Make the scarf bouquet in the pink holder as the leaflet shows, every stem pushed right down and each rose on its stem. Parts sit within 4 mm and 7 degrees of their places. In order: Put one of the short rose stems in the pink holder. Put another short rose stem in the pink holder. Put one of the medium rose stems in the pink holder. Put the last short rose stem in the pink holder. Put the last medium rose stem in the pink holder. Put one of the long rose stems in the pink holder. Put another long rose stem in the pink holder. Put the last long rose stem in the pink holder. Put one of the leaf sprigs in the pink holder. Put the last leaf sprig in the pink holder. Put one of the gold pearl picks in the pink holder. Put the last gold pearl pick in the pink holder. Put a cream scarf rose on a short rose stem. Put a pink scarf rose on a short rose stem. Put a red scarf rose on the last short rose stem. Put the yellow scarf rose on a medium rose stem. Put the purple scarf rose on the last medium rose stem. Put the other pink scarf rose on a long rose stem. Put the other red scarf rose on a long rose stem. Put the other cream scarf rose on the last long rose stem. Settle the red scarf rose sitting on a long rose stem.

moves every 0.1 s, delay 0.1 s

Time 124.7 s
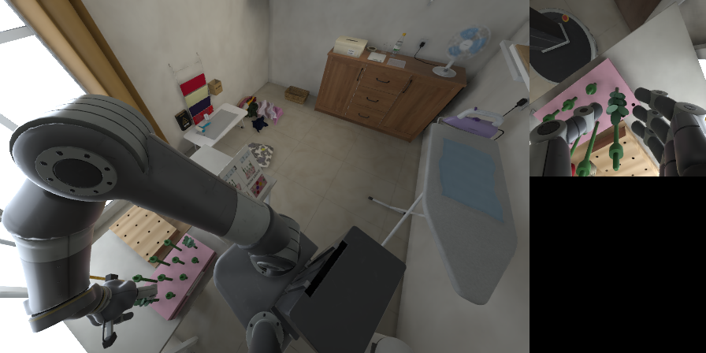C555 R395678249499600499408499460047t500464676i530534678m500534678r470535678e452537287

R500468500
R492462500
R479462498500501500500
R465471495500502500500
R455484494501503499500
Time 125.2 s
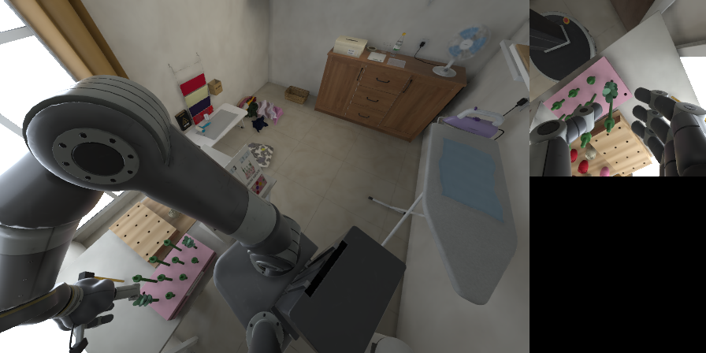C555 R386660248498600499408498462047t500464676i530534678m500534678r470535678e458534288

R451494494501504499500
R449499494500504500500
R449500494500504500500
R450501494500505501500
R449501493500505501500
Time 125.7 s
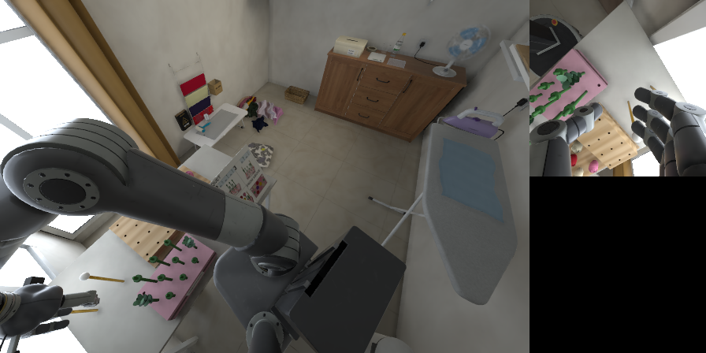C555 R359658244500600500405500469047t500464676i530534678m500534678r470535678e439548284

R449501493501504501500
R451502493500504501500
R454504494500503501500
R459506496500502501500
R470513496
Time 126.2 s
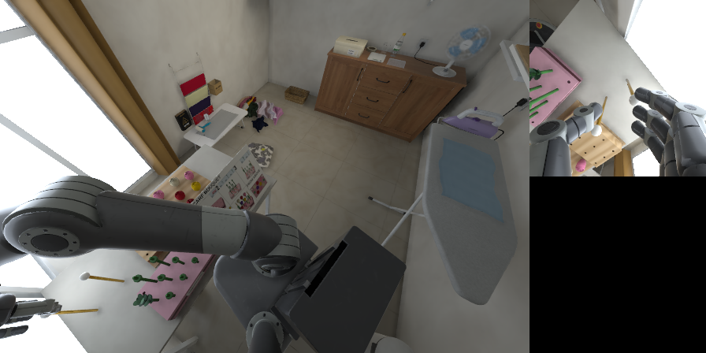C555 R333660240501600500403501476047t500464676i530534678m500534678r470535678e423570275

R481517498500501502500
R491514499
R498508500500500501500
hold
R500501500
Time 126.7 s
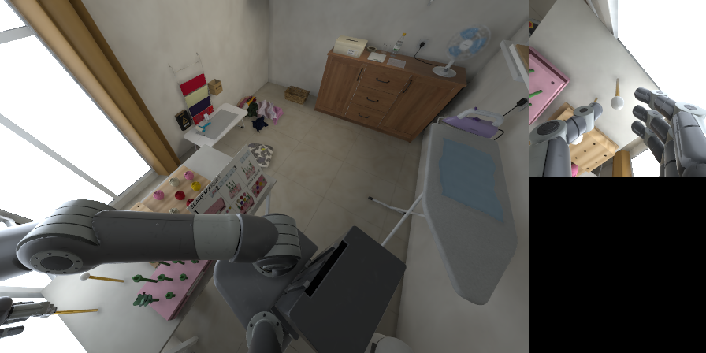C555 R328666240500600500403500477047t500464676i530534678m500534678r470535678e419577273

hold
hold
R501507500t500506500i500494500m500494500r500493500
R501515499t500512500i500488500m500488500r500487500
R500516500t500512500i500488500m500488500r500487500
R500511500t500512500i500489500m500489500r500489500
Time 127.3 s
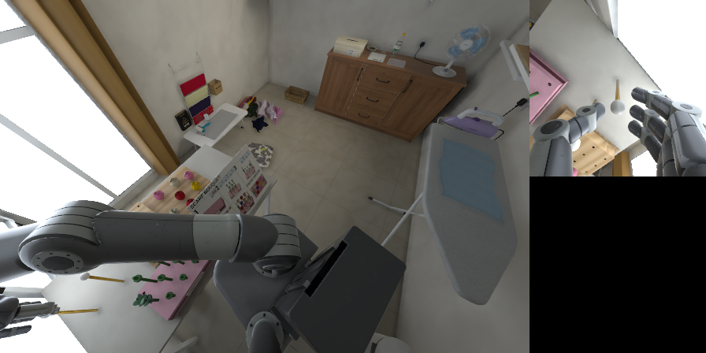C555 R328671240500600500403500477029t500472676i530525678m500525678r470525679e418579273

R501505500t500503499i500498499m500498499r500498499
Rt500501500i500497500m500499500r500496500
Rt500502499m500498499r500498499
Rt500505499i500497499m500496499r500496499
Rt500506499i500497499m500495499
hold
R500499500t500504499
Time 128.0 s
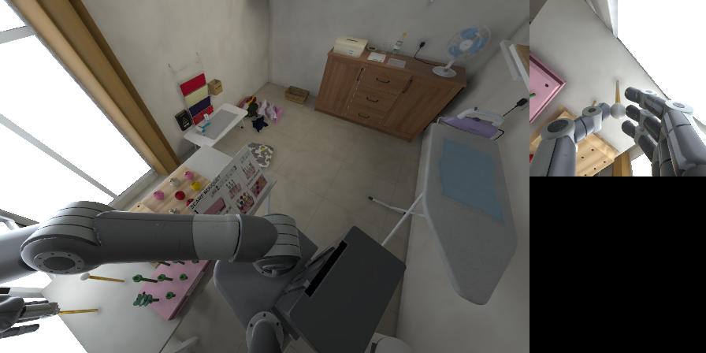C555 R328673240499600500403500477022t500477675i530518677m500522678r470517677e418579273

R500494500
R501485501t500503499
R505473502
R512465503500501500500t500502499e511476508
R524465507500503500500
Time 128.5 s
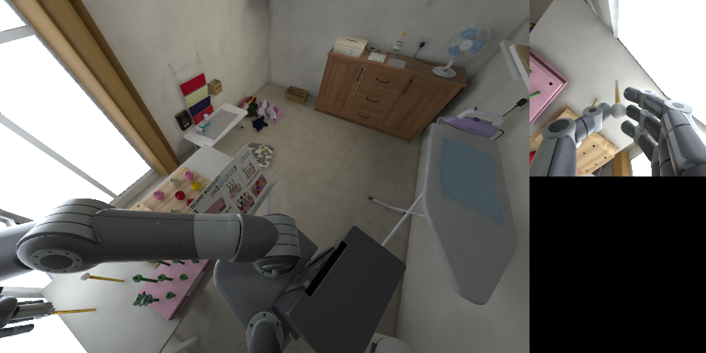C555 R329664240499600500403499477022t500478676i530518677m500523678r470517677e421572275

R536470512500504500500
R545478513500504499500i500501500
R549485514500505499500
R549489514500506499500
R550490515500506499500
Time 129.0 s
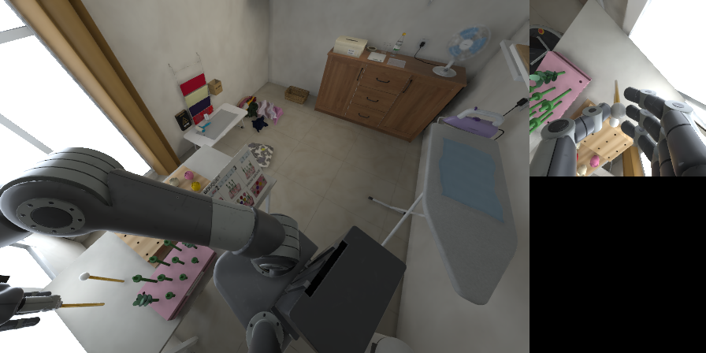C555 R351651247498600500401498485022t500477675i530518677m500522678r470517677e440547284

R550491515500505499500
R548493514500505498500
R541498512500504498500
R532503509
R518507505500501499500
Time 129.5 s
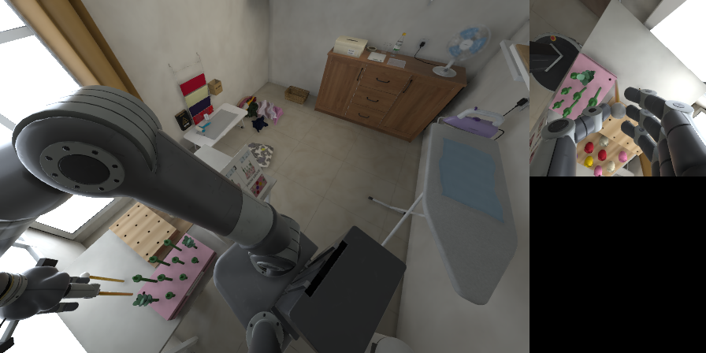C555 R376648254499600500400499494022t500477675i530518677m500522678r470517677e459533287

R506507502
R501505501
hold
hold
hold
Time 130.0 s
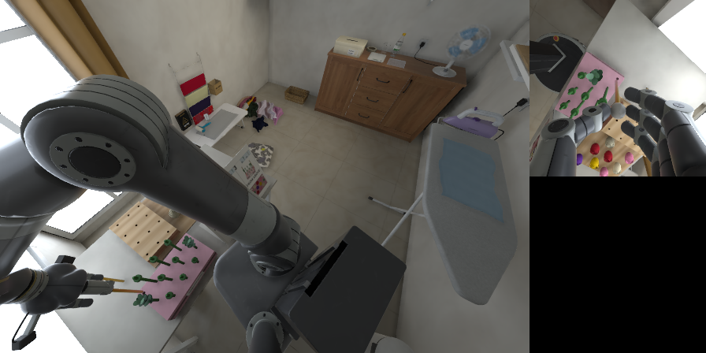C555 R379651255499600500400499494022t500477675i530518677m500522678r470517677e459533288

R500504499500500501500
R501508498
R502508498499500502500
R501507499
R501507500
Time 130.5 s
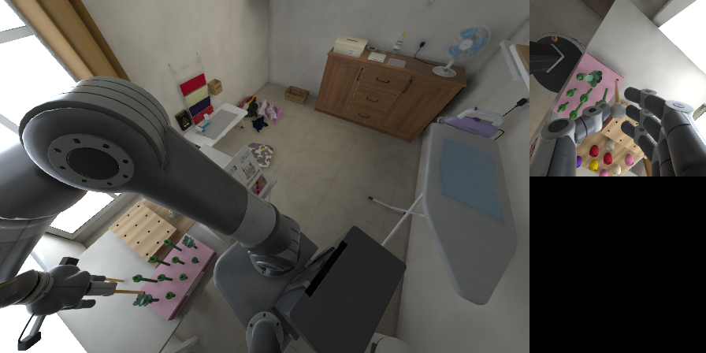C555 R380654255497600499400497494022t500477675i530518677m500522678r470517677e459533288

R500508500
R500505500
hold
hold
hold
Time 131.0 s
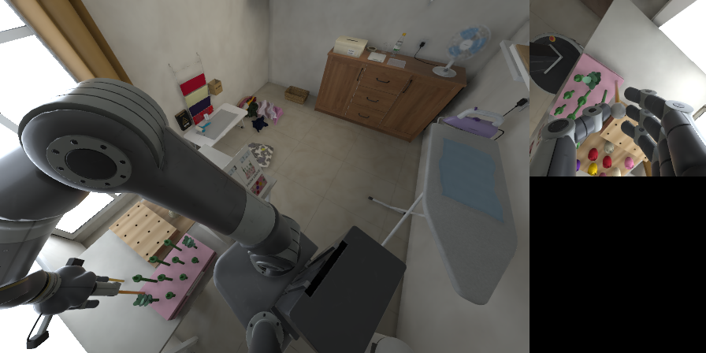C555 R380657254497600499400497494022t500477675i530518677m500522678r470517677e458534288

R499504500
R499509500
R499515501
R500519501
R500520500
